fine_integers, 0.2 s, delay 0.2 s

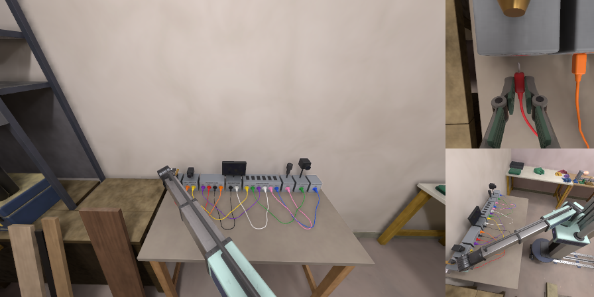R 827 526 894, 33 0 -94, 0 -100 0, 13. Base. Camera 45 172 1691, 86 2 -50, 2 -100 0
82664,52555,89367,-30965,-69,-5293,1281,0,0,0

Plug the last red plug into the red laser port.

83800,52473,89360,-30964,-77,-5293,0,10,-2,-4
